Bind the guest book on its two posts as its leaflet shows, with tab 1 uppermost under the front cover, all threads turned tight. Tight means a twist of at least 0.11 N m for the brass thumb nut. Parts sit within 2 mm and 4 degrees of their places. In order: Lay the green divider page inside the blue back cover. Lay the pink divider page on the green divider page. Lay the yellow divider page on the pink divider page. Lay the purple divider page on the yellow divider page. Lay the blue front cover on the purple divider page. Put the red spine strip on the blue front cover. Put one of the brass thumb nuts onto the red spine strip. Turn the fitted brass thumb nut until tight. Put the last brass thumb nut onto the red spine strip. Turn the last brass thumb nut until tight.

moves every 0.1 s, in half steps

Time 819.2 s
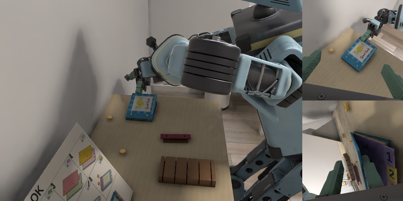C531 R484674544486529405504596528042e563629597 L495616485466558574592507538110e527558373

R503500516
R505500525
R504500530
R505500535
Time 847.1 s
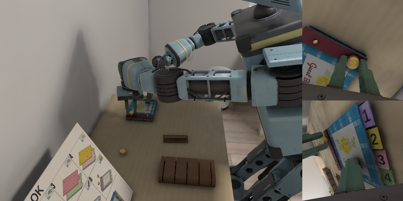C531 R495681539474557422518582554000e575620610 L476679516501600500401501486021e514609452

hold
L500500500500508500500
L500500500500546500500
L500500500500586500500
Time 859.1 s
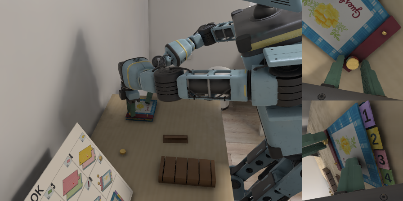C531 R495681540474557422518582554000e575620610 L476679516500600500549500413031e514608452

L500500500500392500500
L497500500500392500500
L498500501500392500500
L500500500500392500500
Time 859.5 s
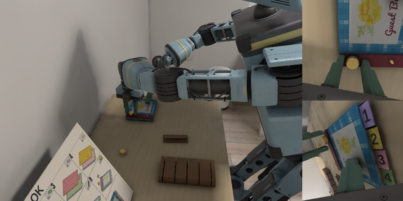C531 R495681540473557422518582554000e575620610 L476679516500600501597500476031e514608452

L500502500500392500500
L500502500500390500500e497494500
L498500501500392500500
L498498501500392500500
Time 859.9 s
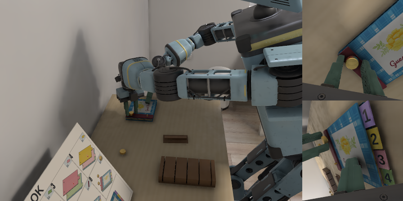C531 R495681540473557422518582554000e575620610 L476679516500600501585500553031e514607451

L500500500500390500500
L500502500498392501500
L500502500500392500500
L500502500500392500500
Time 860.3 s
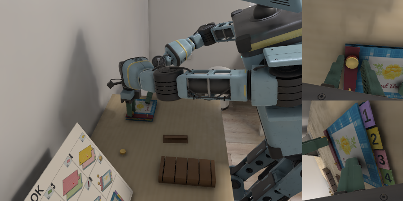C531 R495681540473557422518582554000e575620610 L476679517500600501520499598031e514607451

L499500498500390500500
L498500501500392500500
L498500501500392500500
L500500500499392498500
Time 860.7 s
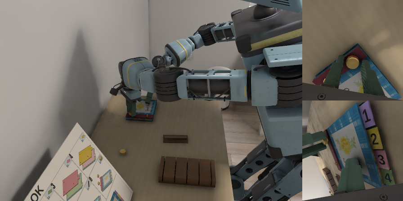C531 R495681540473557422518582554000e575620610 L476679516500600500442500581031e514608451

L500500500500392500500
L500500500500392500500
L500502500500392500500
L498502501500398500500
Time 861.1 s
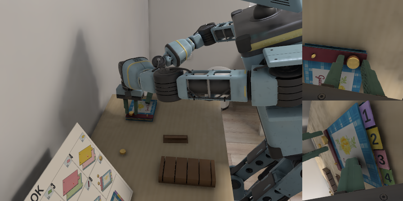C531 R495681540473557422518582554000e575620610 L476679516500600500401500514031e514608451

L498500501500438500500
L500500500500478500500
L500500500
L497500500500500500469
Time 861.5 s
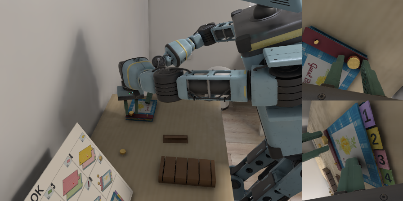C531 R495681540473557422518582554000e575620610 L476679516500600500401500486031e514608451

hold
hold
hold
L501500502500508500500
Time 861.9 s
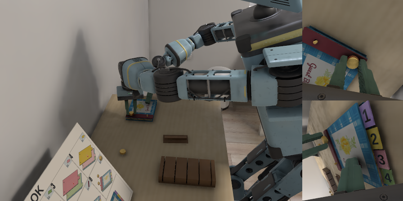C531 R495681540474557422518582554000e575620610 L476679516500600500401500486021e514608451

L501500502500546500500
L501500502500586500500
L500500500500604500500
L500502500499608498500
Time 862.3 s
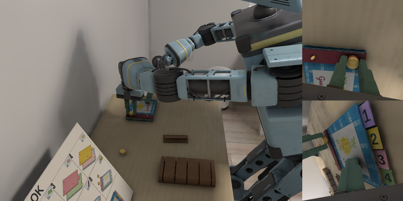C531 R495681540474557422518582554000e575620610 L476679516500600500407500537021e514608451

L500502500500608500500
L500502500500608500500
L500502500500608500500
L500502500500610500500
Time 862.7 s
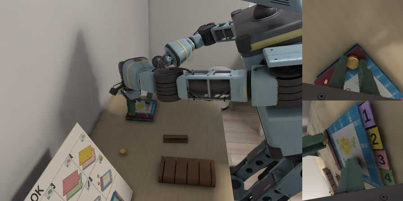C531 R495681540474557422518582554000e575620610 L476679516500600500454500589021e514608451

L498502501499610498500
L498502501499608498500
L500502503500608500500
L500502503500608500500
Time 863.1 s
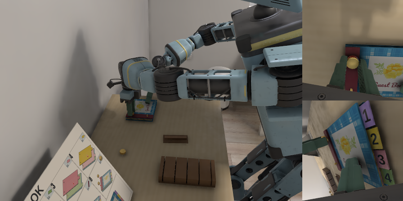C531 R495681540473557422518582554000e575620610 L476679516500600500542500591021e514608452

L500502503500608500500
L500502503502608499500
L500502503502610499500
L500502503502610499500
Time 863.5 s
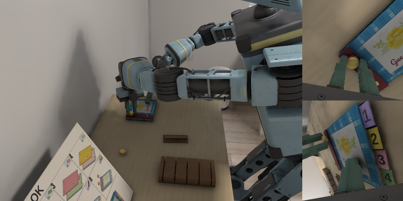C531 R495681540473557422518582554000e575620610 L476679516500600500595500532021e514608452

L500502503502608499500
L501502502502608499500
L501502502502608499500
L501502502500610500500
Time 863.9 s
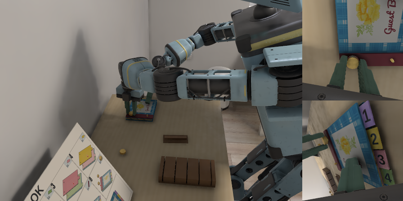C531 R495681540473557422518582554000e575620610 L476679516500600501589501454021e514608451

L501502502500610500500
L501502502500608500500
L501502502500608500500
L501502502499610498500
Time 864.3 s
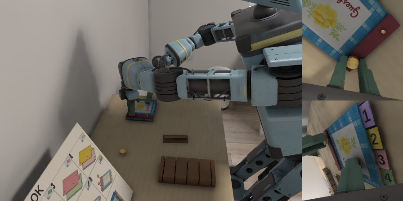C531 R495681540474557422518582554000e575620610 L476679516500600501537501407021e514607451

L501502502499610498500
L501502502499608498500
L501502502500608500500
L501502502500602500500
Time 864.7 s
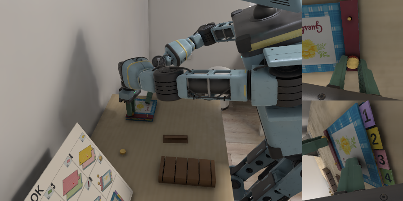C531 R495681540474557422518582554000e575620610 L476679516500600501448501414021e514607451

L501502502499564498500
hold
hold
hold
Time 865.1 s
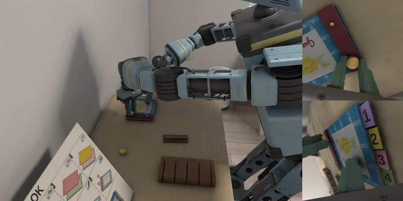C531 R495681540474557422518582554000e575620610 L476679516500600500426500432021e514607452

L501502502500500500510
hold
hold
hold
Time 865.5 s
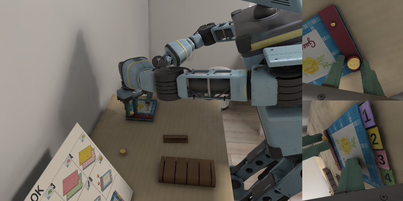C531 R495681540473557422518582554000e575620610 L476679517500600500426500433031e514608452

L499500498500474500500
L499500498500432500500
L497500500500402500500
L498502501500392500500
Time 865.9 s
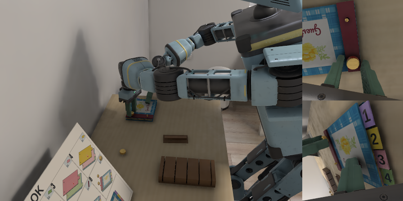C531 R495681540473557422518582554000e575620610 L476679516500600500461500408031e514608452

L498502501500392500500
L500500500500392500500
L500500500500392500500
L498500501500392500500
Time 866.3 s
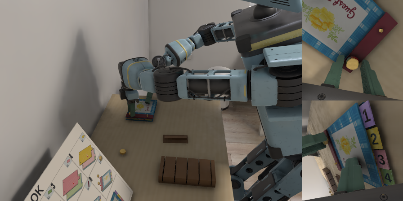C531 R495681540473557422518582554000e575620610 L476679516500600501540500408031e514608452

L498500501500392500500
L500500500500392500500
L499500498500392500500
L497500500500390500500
